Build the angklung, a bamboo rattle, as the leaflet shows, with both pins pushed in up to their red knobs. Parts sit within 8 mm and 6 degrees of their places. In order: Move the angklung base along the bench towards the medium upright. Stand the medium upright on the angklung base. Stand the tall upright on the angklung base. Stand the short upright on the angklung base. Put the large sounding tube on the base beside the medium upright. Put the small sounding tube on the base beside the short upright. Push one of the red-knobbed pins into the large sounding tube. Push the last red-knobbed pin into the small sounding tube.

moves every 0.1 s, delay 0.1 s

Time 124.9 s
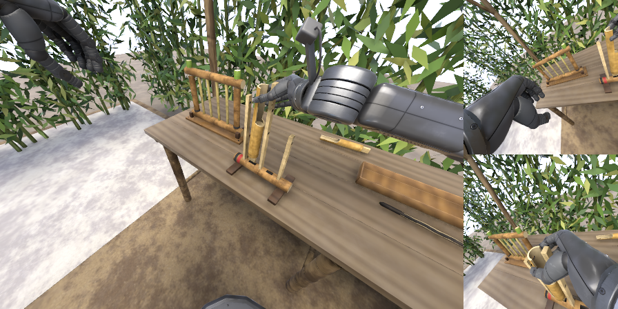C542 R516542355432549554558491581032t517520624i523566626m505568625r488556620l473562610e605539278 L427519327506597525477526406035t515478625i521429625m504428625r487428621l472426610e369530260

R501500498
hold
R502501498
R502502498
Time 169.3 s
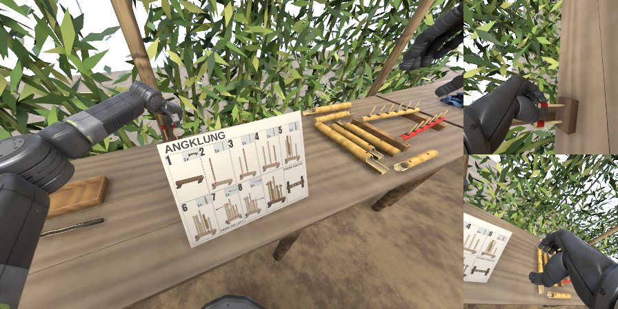C542 R575518317497597526489474596058t515510624i521583625m504583625r488583621l472586609e625526238 L429592399467592523449503414009t515466625i521442626m504441626r487440621l472442610e400551297

Lt501489496i500503498m500502498r500506500
Lt501487496i499505498m501504498
Lt501491497
L499498499t500494498i499504499
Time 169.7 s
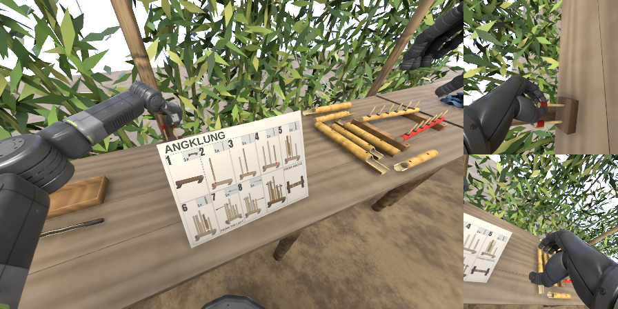C542 R575518317497597526489474596058t515510624i521583625m504583625r488583621l472586609e625526238 L429592399467592523449503414007t516463624i521442625m504440626r487447621l473445610e400551297

L499496499i500504499
L499492499
L500487498m500504499
L500482498
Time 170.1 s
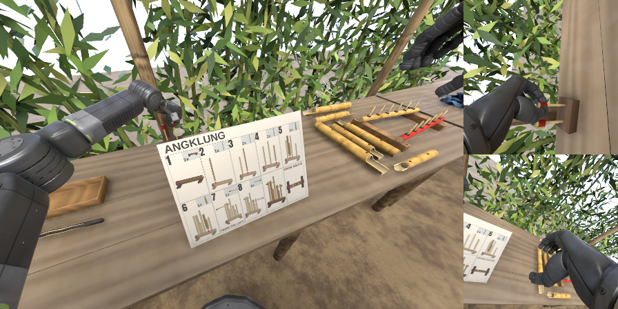C542 R575518317497597526489474596058t515510624i521583625m504583625r488583621l472586609e625526238 L429590399467592523449503414008t516464624i521442625m504441626r487447621l473445610e400550297

L500478499
L500473499
L499469499
L499464499
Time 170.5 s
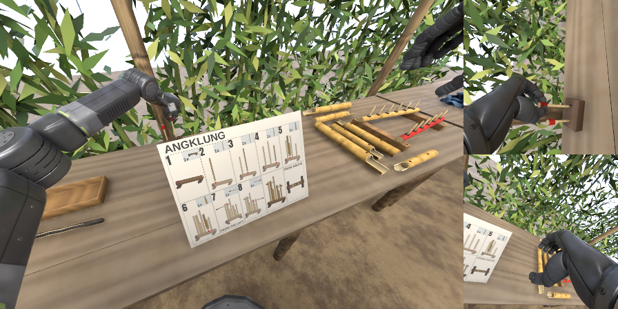C542 R575518317497597526489474596058t515510624i521583625m504583625r488583621l472586609e625526238 L429581399467592523449503414008t516464624i521442625m504441626r487447621l473445610e401547297

L500461499
L500461499e510481502
L500465499e510481501
L500472499
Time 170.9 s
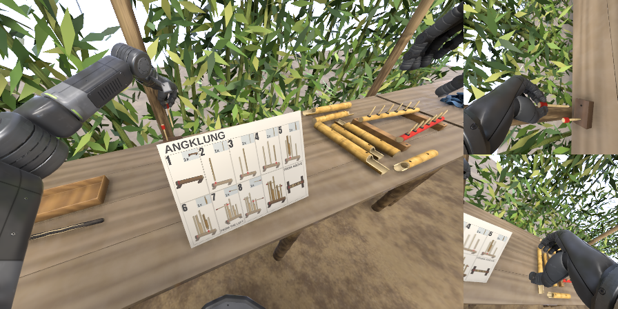C542 R575518317497597526489474596058t515510624i521583625m504583625r488583621l472586609e625526238 L429566399467592523449503414008t516464624i521442625m504441626r487447621l473445610e403540298

L500481499
L499489499
hold
hold
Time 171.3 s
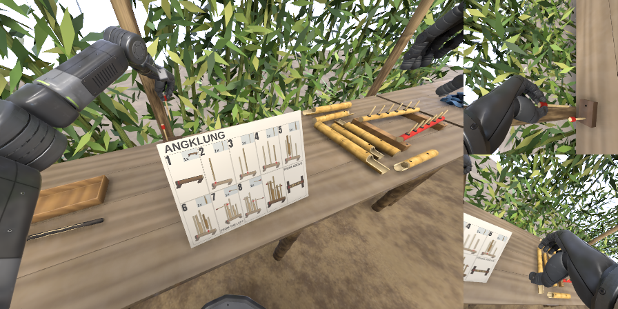C542 R575518317497597526489474596058t515510624i521583625m504583625r488583621l472586609e625526238 L429559399467592523449503414008t516464624i521442625m504441626r487447621l473445610e406536298

hold
L498495495500500499500
L496490490499500497500
L493481481498499493500
L490473473496499490500
